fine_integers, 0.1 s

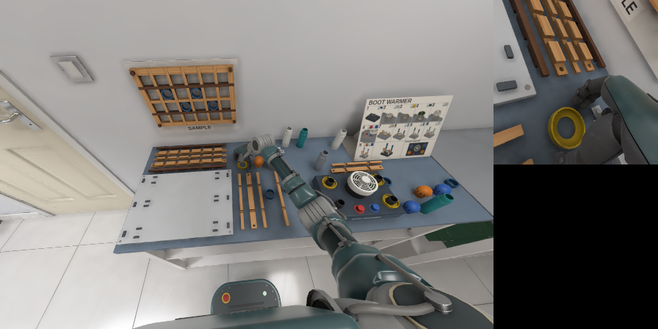R 651 -37 24, 0 -1 -100, 77 64 0, 70, tips 15 4 124, 24 89 125, 6 89 125, -10 41 66, -22 39 60. Base. Camera 130 -9 667, 62 -6 -78, -9 -100 0
65097,-3724,2376,13376,28389,-74,7016,1530,389,12449,2427,8873,12527,642,8937,12514,-1000,4056,6572,-2176,3868,5965,0,0,0

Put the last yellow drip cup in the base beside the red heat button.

65127,-3671,1545,13376,28371,-49,7033,1538,449,12449,2424,8891,12526,638,8954,12515,-1003,4063,6556,-2105,3944,5882,1,4,0
